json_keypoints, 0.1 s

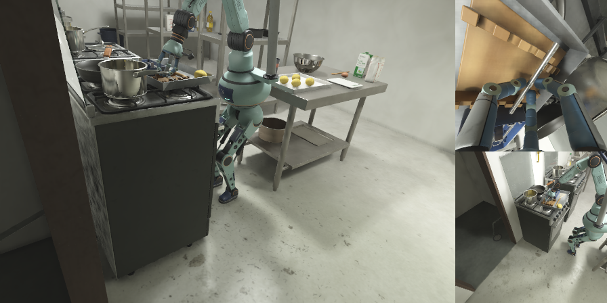R 513 138 971, 43 7 -90, 90 11 43, 16, tips 0 -18 147, 13 7 147, -13 7 147. Base. Camera 1078 1317 1314, -56 -67 -49, -80 60 10
{"arm": {"points": [461.8, 130.2, 1078.8, 497.0, 136.3, 962.9, 528.8, 140.3, 978.3], "thumb": [0.0, -18.0, 147.0], "index": [12.8, 7.4, 146.8], "middle": [-12.6, 7.2, 146.9]}, "base": [0.0, 0.0, 0.000]}

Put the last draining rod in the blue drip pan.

{"arm": {"points": [461.7, 130.2, 1078.8, 499.9, 136.7, 964.3, 525.8, 139.9, 976.8], "thumb": [0.0, -18.6, 146.9], "index": [7.8, 4.4, 146.8], "middle": [-7.6, 4.2, 146.9]}}
